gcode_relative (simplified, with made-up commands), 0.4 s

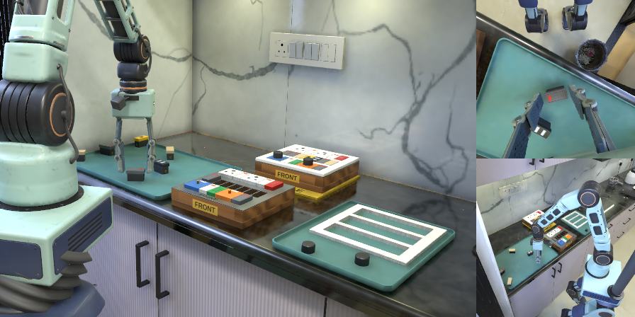R 418 -18 48, 0 0 -100, -22 98 0, 56. Base. Camera -719 -489 421, 94 18 -28, 19 -98 3

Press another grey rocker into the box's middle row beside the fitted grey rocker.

G91 G1 X0.0 Y0.0 Z0.0 A0.0 B0.0 C0.0 S36.2
